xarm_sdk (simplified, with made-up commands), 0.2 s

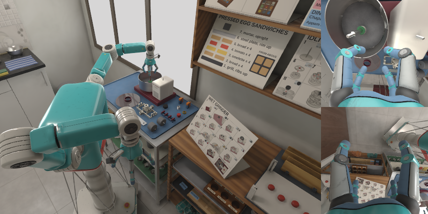R 315 -367 395, 0 0 -100, 0 100 0, 126, tips 0 -73 123, 72 0 123, 0 72 123, -72 0 123. L 398 606 236, -4 5 -100, 99 -12 -4, 59, tips 0 37 123, 36 0 123, 0 -36 123, -36 0 123. Base. Camera 384 -833 1035, 5 78 -63, 100 -7 0
right.set_servo_cartesian([314.6, -366.7, 395.1, -180.0, -0.2, -179.9])
right.set_gripper_position(850)
right.move_thumb(0.0, -72.6, 123.2)
right.move_index(72.4, 0.0, 123.3)
right.move_middle(0.0, 72.4, 123.3)
right.move_ring(-72.4, 0.0, 123.3)
left.set_servo_cartesian([397.7, 606.2, 235.6, -177.5, -2.7, 83.0])
left.set_gripper_position(399)
left.move_thumb(0.0, 36.5, 123.0)
left.move_index(35.7, 0.0, 122.9)
left.move_middle(0.0, -36.0, 123.1)
left.move_ring(-36.2, 0.0, 123.2)
base.move(0.0, 0.0, 0.0)

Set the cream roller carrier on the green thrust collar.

right.set_servo_cartesian([314.5, -366.7, 395.2, -180.0, -0.1, -179.9])
right.move_index(72.3, 0.0, 123.3)
right.move_ring(-72.3, 0.0, 123.3)
left.set_servo_cartesian([385.3, 541.9, 226.7, -177.9, -1.8, 83.4])
left.set_gripper_position(402)
left.move_thumb(0.0, 36.6, 123.0)
left.move_index(35.7, 0.0, 123.0)
left.move_middle(0.0, -36.1, 123.0)
left.move_ring(-35.8, 0.0, 123.1)
